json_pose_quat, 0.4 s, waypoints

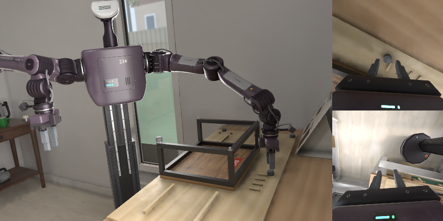R 411 -312 274, 0 0 -100, -85 52 0, 34. L 543 529 60, 0 0 -100, 89 -46 0, 45. Base. Camera 1460 -205 564, -93 30 -21, 33 94 -9
{"right": {"position": [0.411, -0.312, 0.274], "rotation": [0.001, -0.489, 0.872, -0.001], "gripper": 0.034}, "left": {"position": [0.543, 0.529, 0.060], "rotation": [0.002, -0.855, -0.519, -0.001], "gripper": 0.045}, "base": [0.000, 0.000, 0.000]}

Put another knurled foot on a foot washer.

{"left": {"position": [0.543, 0.528, 0.025]}}
